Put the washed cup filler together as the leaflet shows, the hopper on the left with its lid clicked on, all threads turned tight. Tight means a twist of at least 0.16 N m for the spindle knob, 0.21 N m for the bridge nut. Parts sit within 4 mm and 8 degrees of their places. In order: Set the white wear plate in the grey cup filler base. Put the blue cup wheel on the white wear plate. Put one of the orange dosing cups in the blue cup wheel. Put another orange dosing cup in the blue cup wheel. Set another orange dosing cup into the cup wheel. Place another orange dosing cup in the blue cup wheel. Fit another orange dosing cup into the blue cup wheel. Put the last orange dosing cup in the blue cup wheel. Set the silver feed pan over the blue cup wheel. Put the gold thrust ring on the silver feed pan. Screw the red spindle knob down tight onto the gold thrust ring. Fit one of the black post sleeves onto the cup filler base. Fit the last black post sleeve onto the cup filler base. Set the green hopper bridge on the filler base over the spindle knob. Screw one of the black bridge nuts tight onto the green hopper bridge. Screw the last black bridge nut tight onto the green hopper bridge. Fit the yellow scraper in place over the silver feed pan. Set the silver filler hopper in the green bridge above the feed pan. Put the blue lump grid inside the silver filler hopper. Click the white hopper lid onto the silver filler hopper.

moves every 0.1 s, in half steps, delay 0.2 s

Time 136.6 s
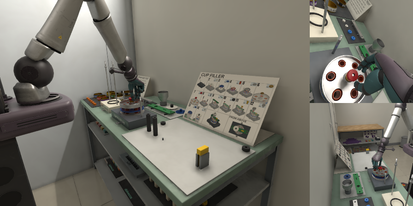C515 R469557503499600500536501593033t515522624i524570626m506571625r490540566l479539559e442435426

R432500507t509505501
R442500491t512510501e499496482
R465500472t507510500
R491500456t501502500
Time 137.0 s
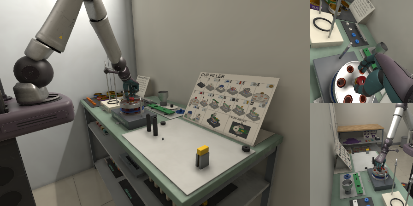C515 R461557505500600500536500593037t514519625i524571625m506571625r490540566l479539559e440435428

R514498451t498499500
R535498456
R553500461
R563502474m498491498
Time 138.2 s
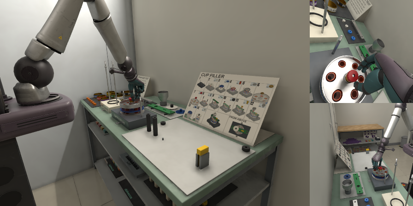C515 R470557503500600499536501593034t514522625i523570626m506570625r490540566l479539559e442436426

Rt504504499i500501499
Rt506506499
hold
R483498505t507507499
R463498513t508508499
R443498512t509509499
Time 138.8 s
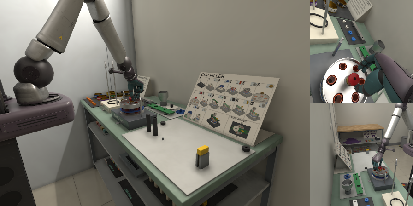C515 R469557504500600499536501593038t511518624i524571625m506571625r490540566l479539559e441436428

R432498507t512510499
R437498494t515515499
R460500475t509515498e504494472
R487500457500502500500t498500500
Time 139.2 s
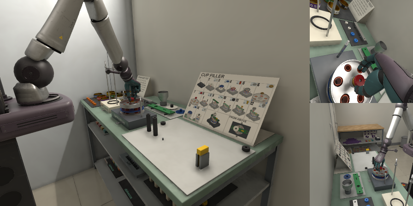C515 R463557505500600500535501594040t514516624i524572625m506571625r490540566l479539559e440435428

R511498451t494495501
R534498454t494494501
R552500462
R566502474t498498501m498492499
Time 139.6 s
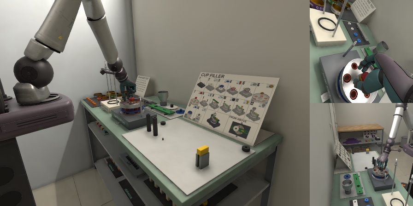C515 R458557501500600500536500593031t519526623i524572625m507573626r490540566l479539559e441434423

R565502488m498487497
R552502506i498491500m499489498
R529500528i498490500m500498500
R503500541i500497500m500502501
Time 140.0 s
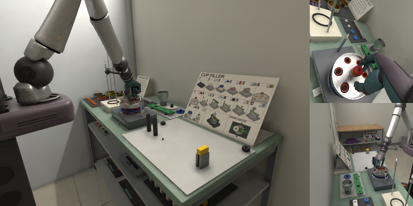C515 R467557497500600500536500593038t515522625i525579626m506572625r490540566l479539559e443435420

R477498546
R458498540i500502500m500502500
R441498528
R433498514t505503499i500501500
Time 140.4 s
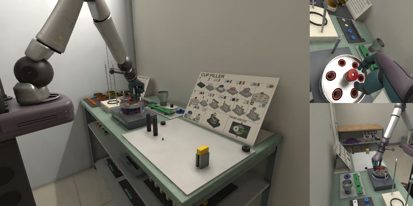C515 R470558501500600500536501593033t515522625i523570625m506570625r490540566l479539559e442436426

R435498498t511508500
R454498480t511512499
R477500461t503505499
R504498452t499500500
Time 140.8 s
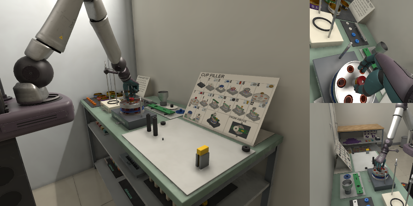C515 R461558505500600500536501593037t514519625i523571625m506571625r490540566l479539559e440435428

R528500451
R548500460m500499500
R563500468t499499500m499493499
R564502483m499488498
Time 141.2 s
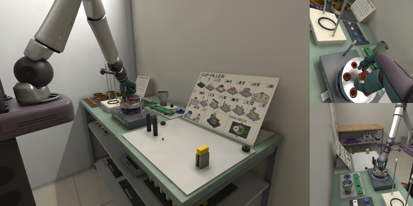C515 R459557500500600500536500593036t516523624i524571625m507577626r490540566l479539559e442435422

R558502500i498493499m499488497
R539500521i498489499m500495499
R512498539m500501500
R486498535i500499500m500503501
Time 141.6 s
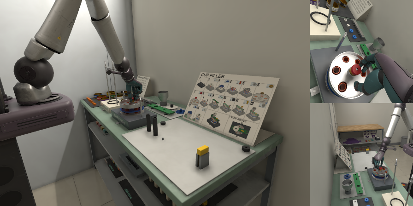C515 R469558497500600500536500593035t515522624i524575626m506570625r490540566l479539559e444436420

R460498513i500502500
R456498494
R466498491
hold
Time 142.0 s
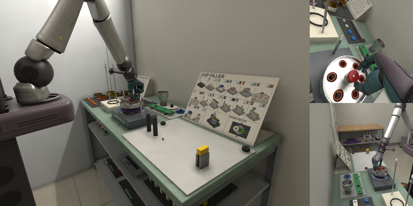C515 R468558502500600499536501593034t514522624i524570625m506571625r490540566l479539559e442436426

hold
R497500497
hold
Rt500505500i500495500m500495500
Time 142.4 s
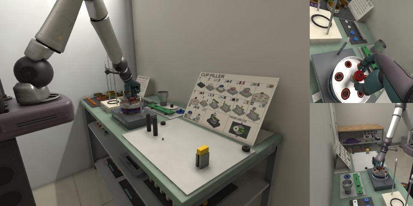C515 R464558501500600500536500593034t515522624i524571625m506571625r490540566l479539559e442435424

R497496497i500490500
R497494497501500499500t500505500i500495500m500495500
Rt500501500i500500499m500499500
R497496497t501513497i499495498m500494497r500500498l500500499
Rt503525492i498488496m500488494r500500497l500500497
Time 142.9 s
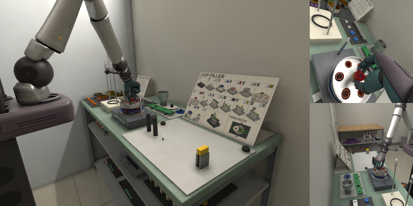C515 R464558501500600500536500593027t515525624i524567626m506568626r490540566l479539559e442435424

R499498499500504500500m500487495l501500497
R499496499500526500500i498487496m500487495r500500497
R499496499500550500500i498487497r500500497l501501497
R499496499500568500500
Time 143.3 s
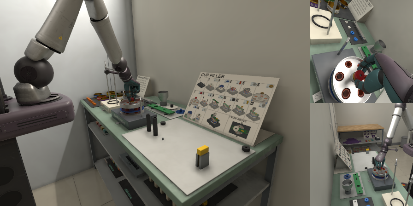C515 R464557501500600500537500593024t515528624i524566625m506567625r490540564l479539557e442435423

R499496499500578500500t504525492m499486495r500500497l500500498
R500498497500582500500t507528490i498487496m499484494r500500497l500500498
R500498497499584499500t509531488i498486495m499483493l500500498
R500498494499584499500t511532487i498486495m499482492r499501497l500501498
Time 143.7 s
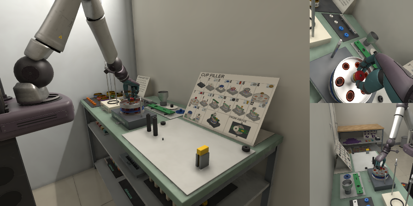C515 R464557502500600500564500577023t511528624i524565625m507567625r491540561l479540554e438434428

R500498494499584499500t512531488
R500496494500584500500t514530489i497488496m498483493l500501499
R500496494500580500500
R499498493499558501500t516528490i496489496r500502499l500501499
